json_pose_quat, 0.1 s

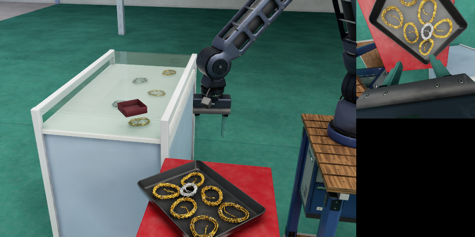R 682 267 207, -1 2 -100, 99 11 -1, 68. Camera 627 1269 725, 14 -89 -43, -99 -16 1
{"arm": {"position": [0.682, 0.267, 0.207], "rotation": [0.009, -0.668, -0.744, -0.003], "gripper": 0.068}}

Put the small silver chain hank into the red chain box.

{"arm": {"position": [0.716, 0.283, 0.153], "rotation": [0.061, -0.751, -0.653, -0.071]}}
